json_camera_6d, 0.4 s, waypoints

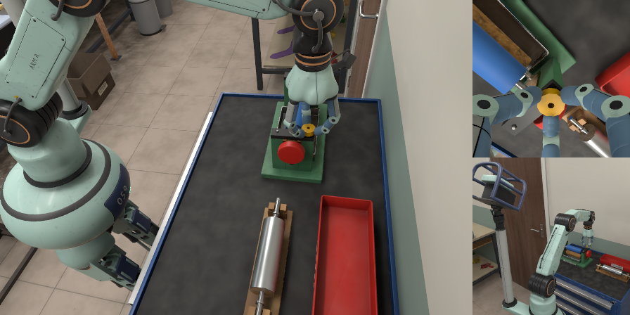R 147 -62 666, 12 67 74, 5 74 -67, 22, tips 0 -19 147, 16 10 146, -17 10 147. Base. Camera 1572, -12 -67 -74
{"arm": {"position": [0.147, -0.062, 0.666], "rotation": [0.992, -0.119, -0.051, 0.054, 0.737, -0.673], "gripper": 0.022, "thumb": [0.000, -0.019, 0.147], "index": [0.016, 0.010, 0.146], "middle": [-0.017, 0.010, 0.147]}, "base": [0.000, 0.000, 0.000]}

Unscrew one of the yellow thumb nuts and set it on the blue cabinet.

{"arm": {"position": [0.147, -0.061, 0.666], "rotation": [0.519, -0.672, 0.528, 0.847, 0.321, -0.424], "gripper": 0.007, "thumb": [0.000, -0.007, 0.141], "index": [0.003, 0.002, 0.140], "middle": [-0.003, 0.002, 0.140]}, "base": [0.000, 0.000, 0.000]}
